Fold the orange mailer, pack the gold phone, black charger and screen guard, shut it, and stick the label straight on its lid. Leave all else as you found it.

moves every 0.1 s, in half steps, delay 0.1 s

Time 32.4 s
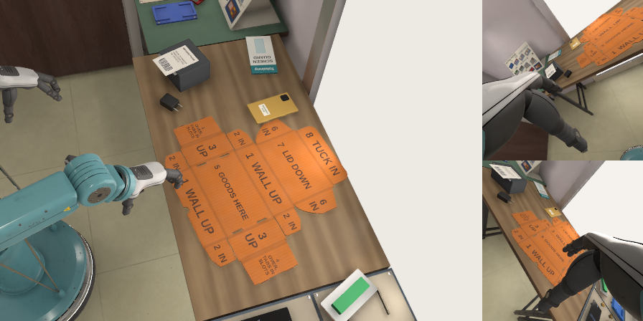C557 R463717370500600500579500562096t515488623i521606624m504606625e387660314 L392712423500600500421500438096t515512623i521394624m504394625e308668445

hold
B502497496
B508488486
B516477473
B522466462
B527458452
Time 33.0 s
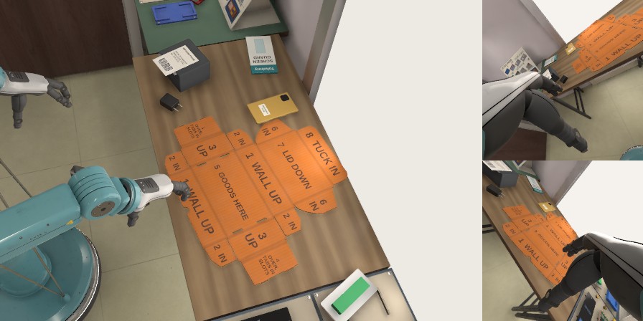C557 R469716360501600500582500557096t515488623i521606624m504606625e389660309 L401712417500600500418500443096t515512623i521394624m504394625e316668444

B530453446
B532450443
B531450443
B529454446
B525460453
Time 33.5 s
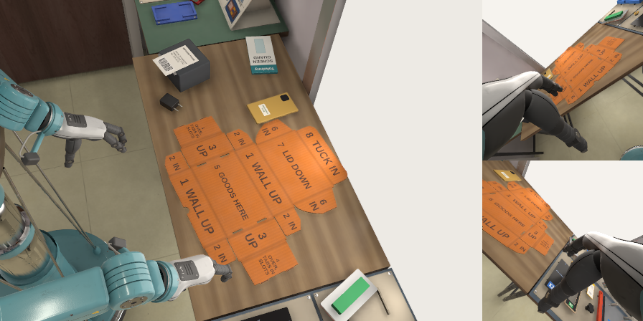C557 R490717318500600500592500539096t515488623i521606624m504606625e400660287 L435712389500600500408500462096t515512623i521394624m504394625e356668433

B520469463
B514479475
B507490489
hold
hold
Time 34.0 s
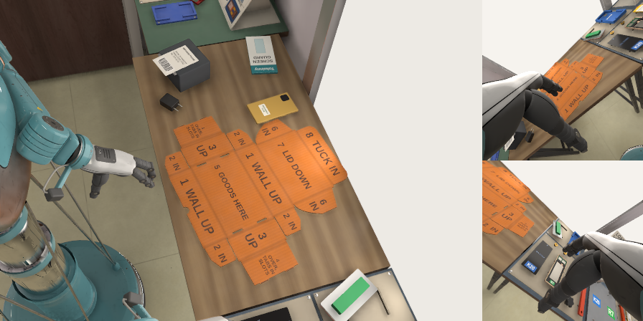C557 R496717297500600500596500529096t515488623i521606624m504606625e404660272 L449713372500600500404500471096t515512623i521394624m504394625e379668423

hold
hold
hold
hold
hold
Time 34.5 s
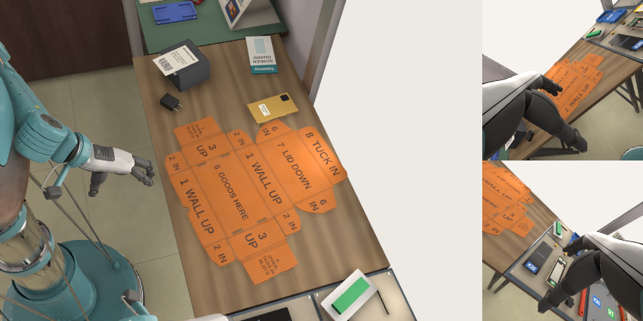C557 R496717298500600500596500529096t515488623i521606624m504606625e404660273 L448712373500600500404500471096t515512623i521394624m504394625e378668424

R515482532503500505500 L519488538499498502500
R532468563507500511500 L541476575499496504500
R541460581508500513500 L551470595499494504500
R540460583510500514500 L549472594499494504500
R539460578510500514500 L546470591499494504500
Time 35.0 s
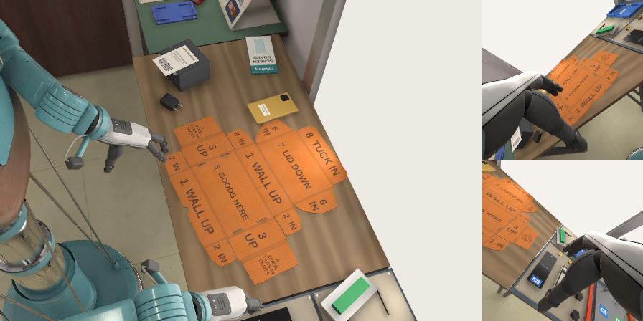C557 R502710311493600504595506529096t515488623i521606624m504606625e412662278 L456708388498600499405497468096t515512623i521394624m504394625e381668431

R538460576508500513500 L546470589497494503500e529484552
R537460578508500513500 L550470590499494504500
R539460580508500513500 L550472592498494506500
R539460578509500511500 L548472592498494506500
R538460576511500512500 L546472591499494504500
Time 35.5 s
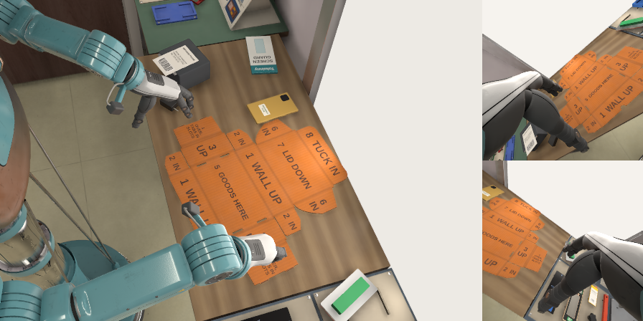C557 R512700332480597512594515530096t515488623i521606624m504606625e431661291 L469700412493600497407492463096t515512623i521394624m504394625e388663443

R536462577510500514500 L546470591499494504500
R537462578508500513500 L548470592499494504500
R539460580509500511500 L550470592499494504500
R537462573509500511500e558456542 L548472592499494504500
R523476545e538468519 L546472591499494504500
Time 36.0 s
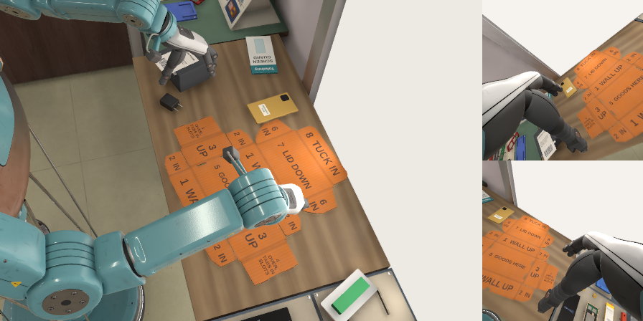C557 R521689353469593520592524532096t515488623i521606624m504606625e447653306 L481692437489599495410488458096t515512623i521394624m504394625e396657453

L544472584499494504500
L527480551
L509492518
hold
hold
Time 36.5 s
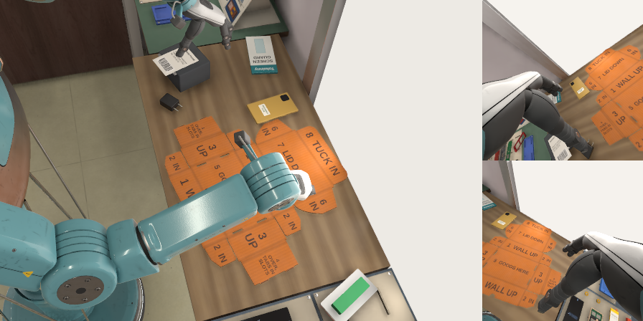C557 R523687357467592522591525532096t515488623i521606624m504606625e452649309 L488687451487599493412486456096t515512623i521394624m504394625e402650458

hold
hold
Rt505503501i500503499
Rt534524501i501513494m500508499
Rt557554489i503522488m500522494
Rt553580469i505532477m500535486
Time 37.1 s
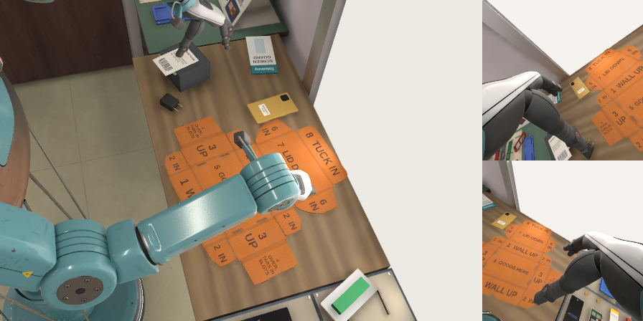C557 R523687357467592522591525532096t535499625i522613621m504611625e452649308 L488687451488599494412486456096t515512623i521394624m504394625e402650458

Rt516589454i504526479m500532484
Rt486568461m500522486
Ri501505495m500513489
Rt484514493i501503496m500507493
Rt492505498i501503496
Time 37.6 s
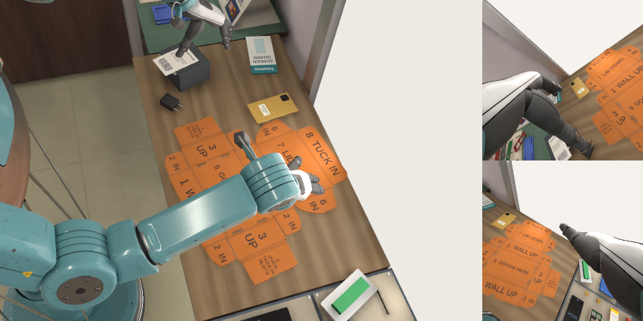C557 R523687357467592522591525532030t561601576i526641600m504651605e452649308 L488687451488599494412486456096t515512623i521394624m504394625e402650458

Rt519490496
Rt523488496i500501499
Rt523487496
Rt518487496
Rt517486495
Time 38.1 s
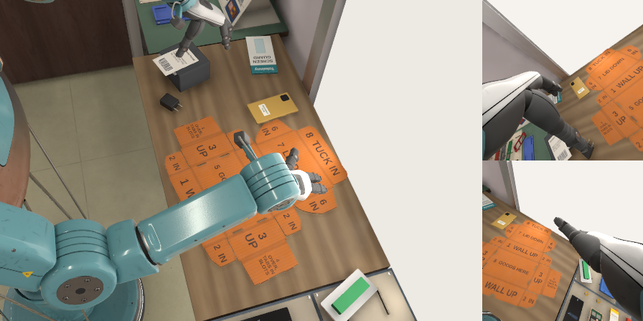C557 R523687357467592522591525532042t580591571i527644597m504653602e452649308 L488687451488599494412486456096t515512623i521394624m504394625e402650458

Rt516485495
Rt516483494
Rt516481493
Rt515479492
Rt513477490
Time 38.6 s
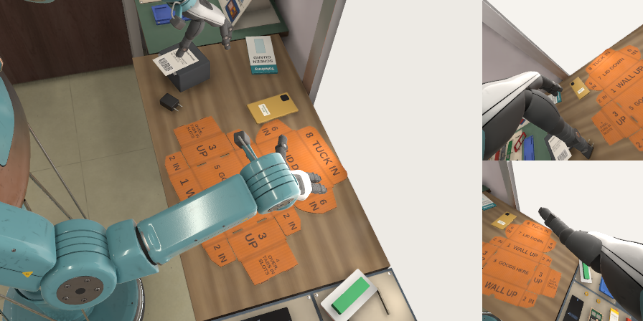C557 R523687357467592522591525532066t605567563i527644597m504653602e452649308 L488687451488599494412486456096t515512623i521394624m504394625e402650458

Rt511476489
Rt510474488
Rt508474487
R500502500t505474486 L500504500
R500510500t502474487e500508500 L500510500e500508500
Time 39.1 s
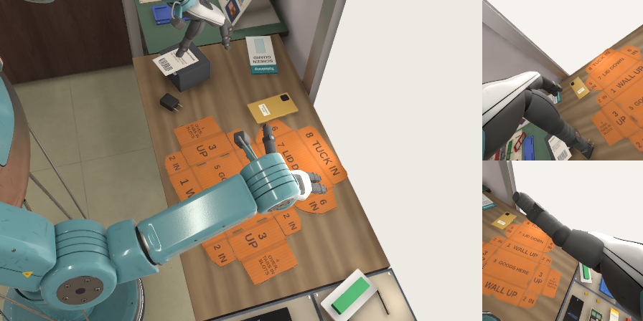C557 R523687357467592522591525532096t622530546i527644597m504653602e452649308 L488687451488599494412486456096t515512623i521394624m504394625e402650458

R500520500t499474488e500518500 L500520500e501520496
R499530502t499482492e500530500 L500528500e502534494
R500536500e502538501 L500536500e501544492
R500544500e500544500 L500546500e501548492
R500552500e500544500 L500554500e499550491
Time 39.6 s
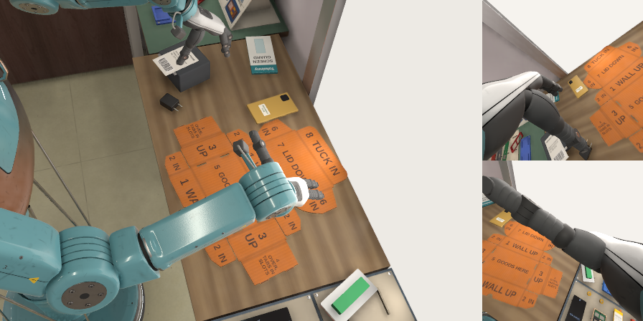C557 R523693357467592522591525532096t622503533i527644597m504653602e452655308 L488693451488599494412486456096t515512623i521394624m504394625e402657457

R500550500e500544500 L500548500e500548494
R500546500e500544500 L500544500e501546496
R500542500e501544498 L500542500e501546496
R500540500e503544499 L500540500e501546496
R500540500e503544499 L500540500e503546497
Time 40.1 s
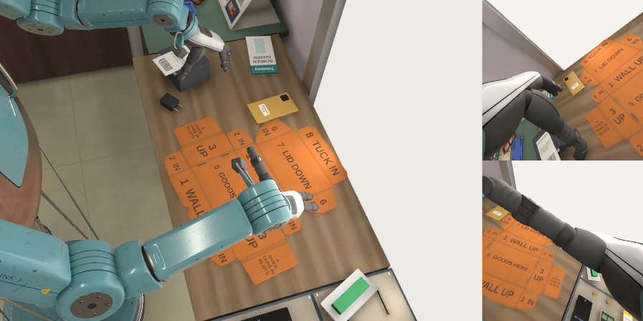C557 R523707357467592522591525532096t622503533i527644597m504653602e452667308 L488707451488599494412486455096t515512623i521394624m504394625e402670456

R500542500e502544501 L500544500e501546496
R500542500e502544501 L500542500e501544496
R500540500e503542499 L500538500e503544499
R500542500e503544499 L500542500e503544499
R500542500e503544499 L500542500e503546499
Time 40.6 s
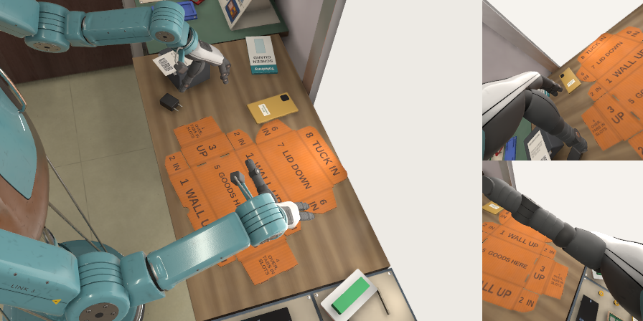C557 R523718357467592522591525532096t622503533i527644597m504653602e452679308 L488718451488599494411486456096t515512623i521394624m504394625e402682455

R500542500e503546499 L500542500e503546497
R500540500e503544499 L500540500e503546497
R500540500e503544499 L500542500e503546499
R501542498e503544499 L500542500e503546499
R501542498e503546499 L500542500e503546497
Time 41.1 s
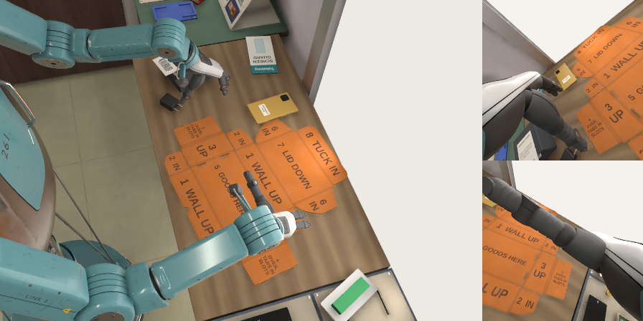C557 R523730357467592522591525532096t622503533i527644597m504653602e453691308 L488730451488599494412486456096t515512623i521394624m504394625e402694454

R500540500e503546499 L500540500e503546497
R500540500e503546499 L500540500e503546499
R500542500e503546499 L500542500e503546497
R500540500e503544499 L500542500e503546497
R500538500e503544497 L500540500e503546497
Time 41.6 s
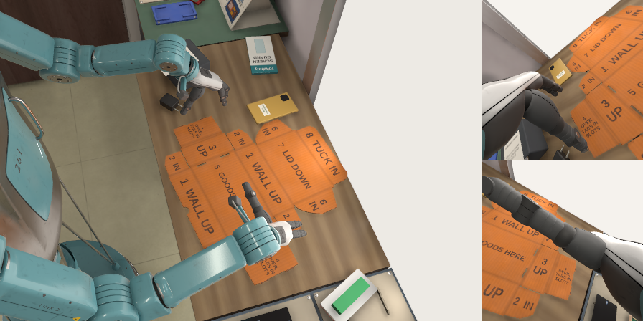C557 R523740357467592522591525532096t622503533i527644597m504653602e453703307 L488740451488599494412486456096t515512623i521394624m504394625e403706454

R500536500e505544497 L500534500e503546497
R500530500e505544497 L500528500e505546497
R500518500e505534497 L500520500e505536497
R500508500e505518497 Le504520495
hold
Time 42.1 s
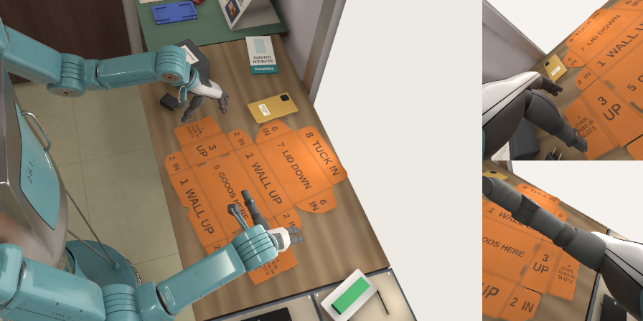C557 R523748357467592522591525532096t622503533i527644597m504653602e454714306 L488748451488599494411486456096t515512623i521394624m504394625e403718453

hold
hold
hold
R500508500 L500508500
R498536499502500501500 L498536499
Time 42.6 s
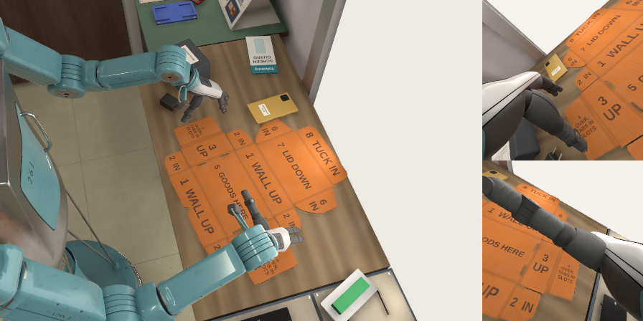C557 R523748357467592522591525532096t622503533i527644597m504653602e454715306 L488748451488599494411486456096t515512623i521394624m504394625e404719452

R498564499 L497564497500498500500
R498566499 L497566497
R498554499 L498552499
R498538499 L500538500
R500528500 L500528500
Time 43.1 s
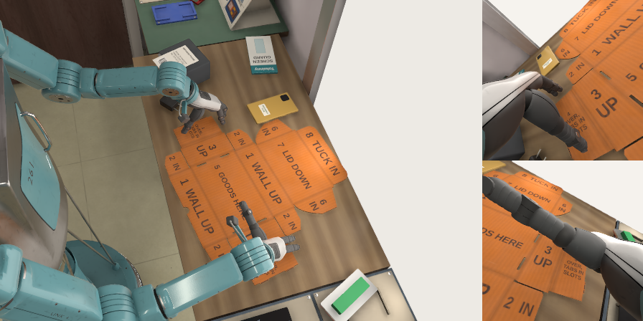C557 R523762357467592522591525532096t622503533i527644597m504653602e452717307 L488762450488599493412486455096t515512623i521394624m504394625e401721450

R500516500 L500516500
R500506500499500502500m501500500
Rm500499501
Rm499498502
R498504499m498497503 L496510499m500498501
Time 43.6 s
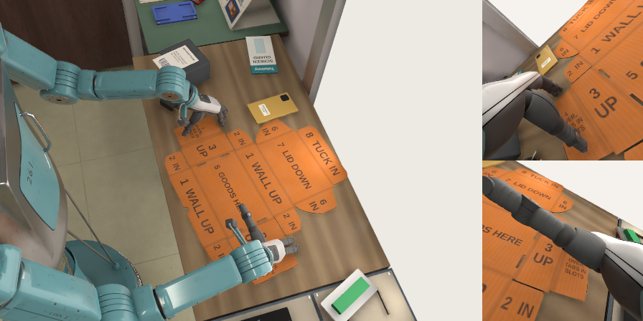C557 R523764357467592523591525532096t622503533i527644597m505654601e451717307 L488763450490599494412488455096t515512623i521394624m504395625e400722450

R489504494m498497504 L487508496m501497501
R480502491m498496504 L480506491
R472502489499502502500m497496505 L475506492498502506500
R467502491499504502500m497495506 L475506494498504506500
R461502491499506504500 L474506496m500505501
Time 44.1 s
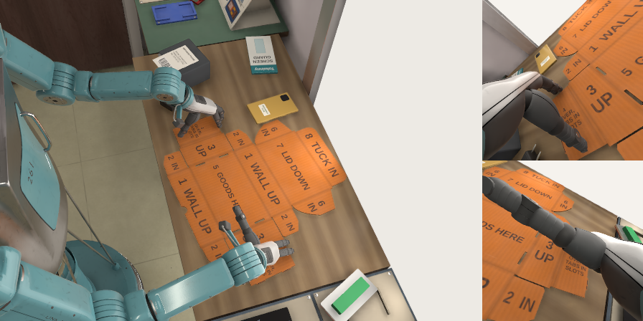C557 R519764355468592523592524532096t622503533i527644597m504653602e448719305 L485763449489599495411488455096t515512623i521394624m505388625e397723450

R454502491499506504500 L470506496497506503500m500506501
R449504489499506504500m500497503 L467506498499506504500m499507501
R443504487501506504500m501500499 L465506497499506504500m499508501
R439504488501506504500m502503496 L464506494499508504500
R439504488499508504500m501502496 L461506496499508504500m499506501
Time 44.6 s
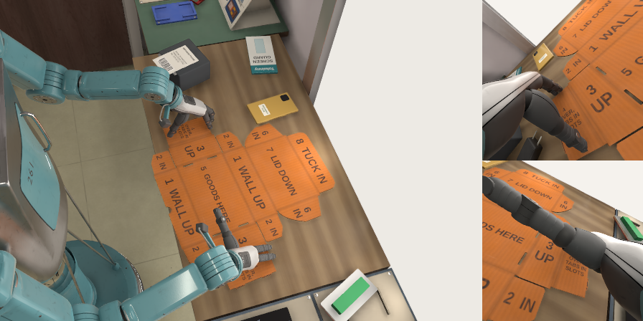C557 R506764353469592525593524527096t622502533i527644597m504653602e437724300 L478763448489599495409488460096t515512623i521394624m504392625e390724451

R439502488499508504500 L461506496499506504500m500505501
R441500489499506502500m499498502 L461506496498506506500
R442500489499506502500m498496505 L461506496498508506500
R444500490499506502500m498496506 L462506494499508504500m500505502
R448500491499506502500m498496506 L466506495499506504500
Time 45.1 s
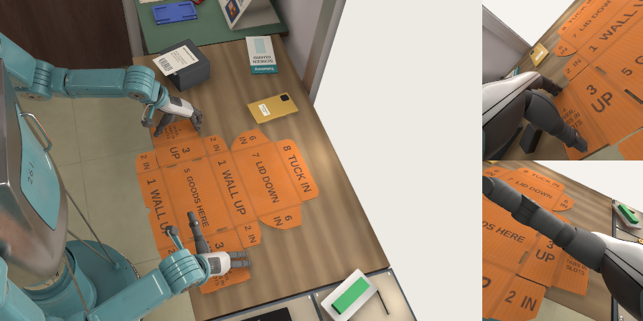C557 R490764350470592526595525520096t622502533i527644597m505654600e422728294 L469763447488599496407488467096t515512623i521394624m504394625e382725454

R452502493499506502500m498496506 L468506496499504504500
R460502495499506502500m498495506 L472506495498504506500
R468500494501504503500m498495505 L478502497499506504500m500504501
R489484494511498499500m499501499 L489480494499506502500
R512470496520494496500m499504494 L501456490502508501500
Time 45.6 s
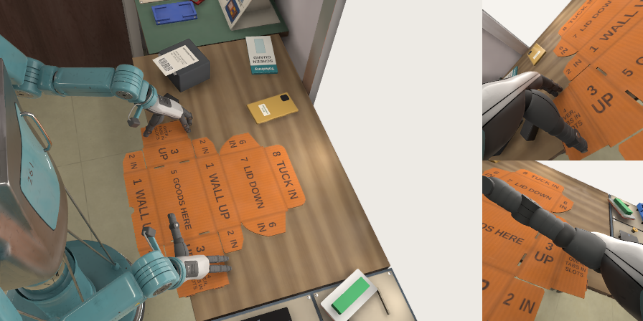C557 R480763348472592529596524516096t622502533i527644597m503651605e411728291 L462763446488599497405488471096t515512623i521394624m504396626e375725456

R528470499528496499500m501504494 L506460477508518494500m500498499
R534482505533500502500m501503496 L500484462514528490500m500497499
R533490509536500506500m501504495 L496498454516532489500m500496499
R533494509536500506500m501504495 L495500452516532489500
R535498508537500504500m501501498 L497502453517532487500
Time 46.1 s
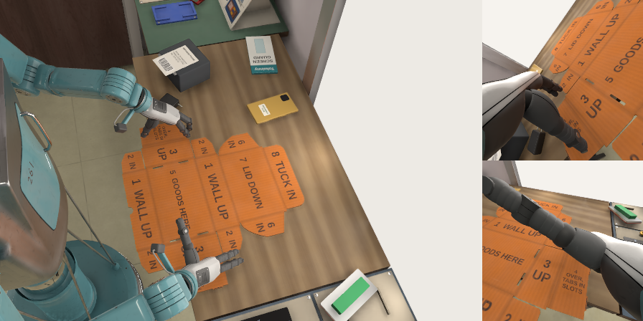C557 R487757350471580552595519525096t622502532i527644597m504656599e413727288 L463757438496600509400497491096t515512623i521394624m504394625e375724457

R537500508535498501500m500499501 L497502453517532487500
R537510508532492494500m500498503 L495502452517532487500
R538520506526486485500m500497503 L494502454515534486500
R537530504516482478500 L494504454515534486500
R533534502507480473500 L494504454517532487500e495496509
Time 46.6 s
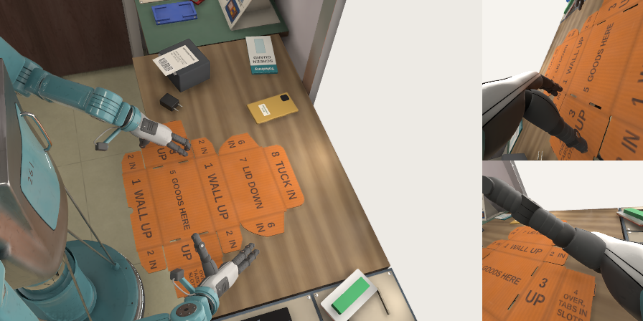C557 R497759352469564570593505536096t622502532i527644597m504654602e419727290 L462757426513596523403508522096t515512623i521394624m504393625e371724457

R527534501499480470500 L494502454517532487500e497496508
R526534498495480471500 L496502454517532487500
R526534498493482470500 L495504456515532486500
R526534498493482470500 L495504456515532486500
R528532499491480470500 L495504456516532489500
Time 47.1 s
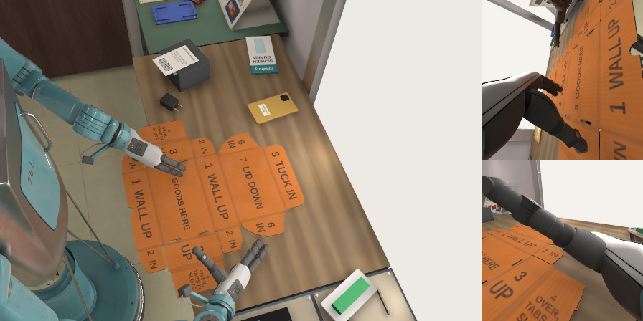C557 R505769352475573564583483552096t622502532i527644597m504653602e429726294 L462758414533589531415514551096t515512623i521394624m504393625e370723458

R530530497492480468500 L496502454517532487500
R532530498494480468500 L495502456517534487500
R530528497492482472500 L494504456517534487500
R519516500496490482500 L495504456515532486500
R506506500498496493500 L495504456515532486500
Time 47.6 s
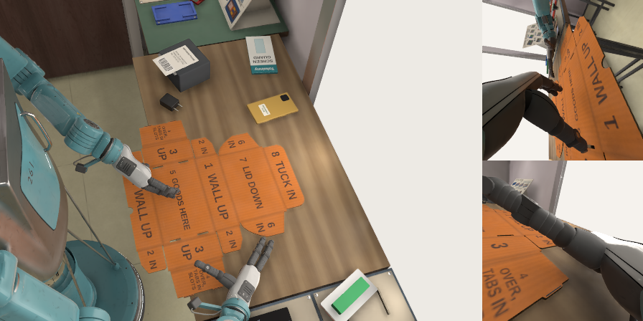C557 R513777351485582556566466567096t622502532i527644597m504653602e440722298 L461758402553579531436513576096t515512623i521394624m504393625e371723459

L493504458516532489500
R500500500 L495504458516532489500
L497504459517532487500
L496504461515532488500
L496502473509520492500
